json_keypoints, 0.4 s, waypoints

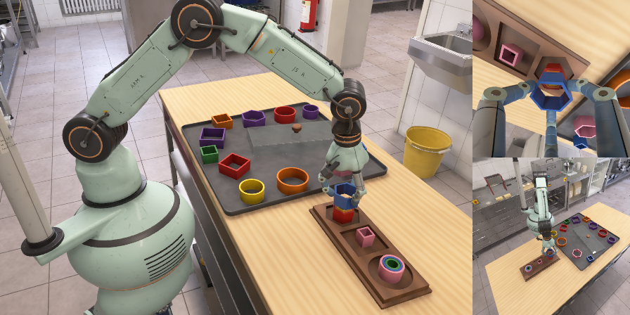R -505 -380 93, -10 -9 -99, 89 -46 -4, 55, tips 0 -35 146, 30 18 146, -31 18 146. Base. Camera -838 340 705, 58 -59 -56, -72 -70 -1
{"arm": {"points": [-493.6, -368.5, 211.5, -538.2, -362.5, 94.2, -472.0, -397.0, 91.0], "thumb": [0.0, -35.5, 146.1], "index": [30.5, 17.6, 146.3], "middle": [-30.6, 17.7, 146.0]}, "base": [0.0, 0.0, 0.000]}

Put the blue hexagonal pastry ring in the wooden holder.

{"arm": {"points": [-494.8, -364.1, 208.6, -533.0, -360.9, 91.0, -479.9, -388.6, 88.2], "thumb": [0.0, -23.5, 142.5], "index": [14.6, 8.2, 140.8], "middle": [-14.5, 8.4, 140.5]}, "base": [-0.5, 0.5, -0.001]}
